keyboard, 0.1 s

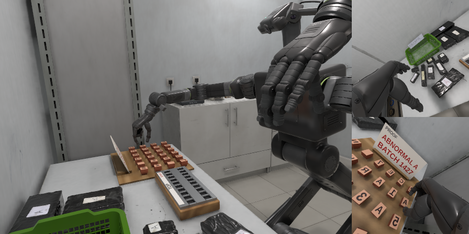R -186 355 1107, 0 100 0, -89 0 -46, 22, tips 15 21 124, 15 73 125, 6 43 74, -10 40 66, -22 39 59. L 185 79 365, 0 100 0, 92 0 38, 96, tips 15 12 123, 21 -106 124, 4 -106 125, -13 -107 122, -28 -104 102. Base. Camera 415, -1 21 98, 100 5 0

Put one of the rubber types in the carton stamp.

R> f8 x9 thumb 0 1 0 index 0 -1 0
